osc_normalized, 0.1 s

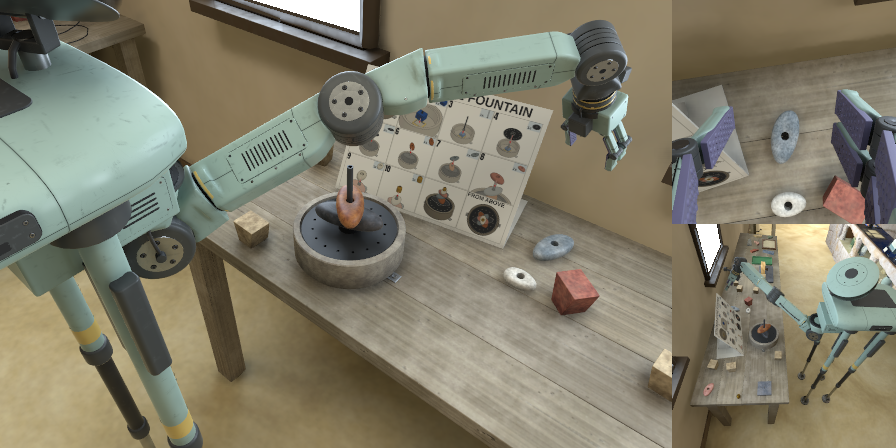R 872 -442 257, 49 -8 -87, -16 -99 0, 75. Base. Camera -47 -611 785, 57 49 -66, 65 -76 0

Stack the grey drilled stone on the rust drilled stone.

[-0.007, 0.005, -0.066, -0.001, -0.001, -0.014, -0.25, 0.000, 0.000, 0.000]
